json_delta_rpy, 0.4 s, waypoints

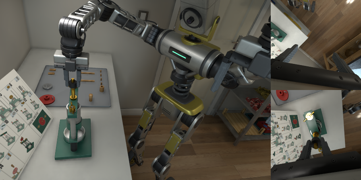R 541 -154 323, 0 0 -100, -81 58 0, 29. L 415 342 535, 0 0 -100, 0 100 0, 110. Base. Camera 813 385 739, -62 -53 -57, -72 67 17

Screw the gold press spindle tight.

{"right": {"position": {"x": 0.2, "y": 0.0, "z": -0.7}, "rotation": {"roll": 0.0, "pitch": 0.0, "yaw": -0.1}, "grip": 0.35}, "left": {"position": {"x": 0.3, "y": 0.0, "z": -0.1}}, "base": {"forward": 0.2, "left": 0.0, "turn_left": 0.0}}
